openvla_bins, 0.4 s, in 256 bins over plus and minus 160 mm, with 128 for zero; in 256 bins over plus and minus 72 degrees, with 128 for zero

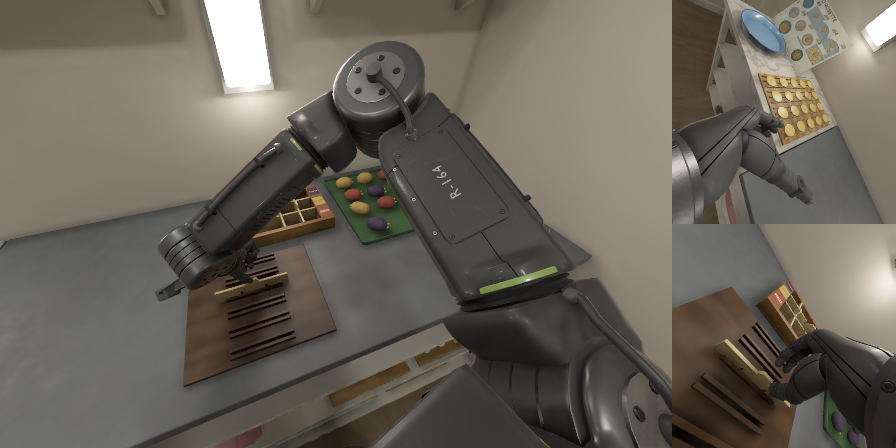R -182 100 521, 24 66 71, -35 -62 70, 21, tips 12 23 104, 20 56 105, 5 56 105, -8 34 55, -18 33 50. L -708 290 127, 19 -44 88, 87 -34 -36, 81, tips 13 10 103, 18 -89 104, 3 -90 105, -11 -90 102, -24 -88 86. Base. Head -33 42. Camera 1359, 0 -74 -67

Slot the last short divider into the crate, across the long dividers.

128 142 140 128 128 128 66 128 128 128 128 128 128 128 128 128 128 128 128 128 128 128 128 128 128 128 128 128 255 128 128 128 128 128 128 128 128 128 128 128 128 128 128 128 128 128 128 128 128
